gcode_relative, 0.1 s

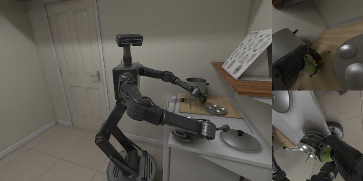R 416 -351 986, -13 99 -2, 5 -1 -100, 0, tips 16 46 122, 23 58 124, 6 57 124, -10 43 56, -22 42 51. L 695 204 880, 23 28 -93, -61 -71 -36, 16, tips 15 -32 124, 24 -61 125, 6 -63 125, -10 -40 64, -21 -39 58. Base. Camera 194 -1042 1450, -10 94 -34, 99 9 -4

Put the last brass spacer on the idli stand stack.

T2 G91 G1 X-0.1 Y-0.1 Z2.8 A0.0 B0.0 C0.0 S0.0
T2 M100 (ring) 0.0 0.0 -1.7
T2 M100 (little) 0.5 -0.5 -1.4
